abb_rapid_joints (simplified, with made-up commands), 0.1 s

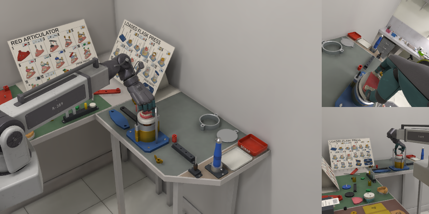R joints -16 89 80 -38 -87 103, 647 55 987, 16 2 -99, 13 -99 0, 29, tips 14 12 123, 15 78 123, 7 33 70, -7 29 65, -16 31 57. Torso joints 695. Base. Camera -122 -1188 2029, 45 68 -57, 83 -56 -1
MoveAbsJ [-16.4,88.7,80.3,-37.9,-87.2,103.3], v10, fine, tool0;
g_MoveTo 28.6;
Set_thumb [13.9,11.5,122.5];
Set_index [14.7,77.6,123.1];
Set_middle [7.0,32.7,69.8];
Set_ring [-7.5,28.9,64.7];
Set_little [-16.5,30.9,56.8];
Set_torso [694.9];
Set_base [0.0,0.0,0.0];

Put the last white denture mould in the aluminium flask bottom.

MoveAbsJ [-16.3,88.4,89.8,-37.7,-89.1,103.2], v400, fine, tool0;
g_MoveTo 13.5;
Set_thumb [15.0,33.0,117.7];
Set_index [17.8,52.1,118.8];
Set_middle [7.0,32.8,69.7];
Set_ring [-7.7,29.2,63.2];
Set_little [-15.8,31.0,57.5];
Set_base [0.2,0.0,0.0];
